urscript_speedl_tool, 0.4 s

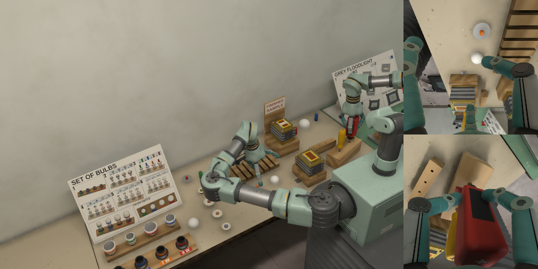R 572 1188 1403, 5 100 -8, 61 -10 -79, 39, tips 0 -23 144, 26 13 146, -27 14 146. L 115 1184 1180, 19 98 9, -82 11 56, 121, tips 0 27 146, 71 -41 147, -83 -48 140. Base. Camera 1344, -7 63 77, 99 12 0

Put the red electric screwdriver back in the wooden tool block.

speedl(in_tool([0.000, 0.000, 0.000, 0.00, 0.00, 0.00]), a=5) # right
rq_move(160) # right
set_thumb([0.000, -0.030, 0.002]) # right
set_index([0.044, 0.018, 0.008]) # right
set_middle([-0.046, 0.018, 0.008]) # right
speedl(in_tool([0.000, 0.000, 0.000, 0.00, 0.00, 0.00]), a=5) # left
rq_move(39) # left
set_thumb([0.000, 0.000, 0.000]) # left
set_index([0.000, 0.000, 0.000]) # left
set_middle([0.000, 0.000, 0.000]) # left
set_base([0.000, 0.000, 0.000])
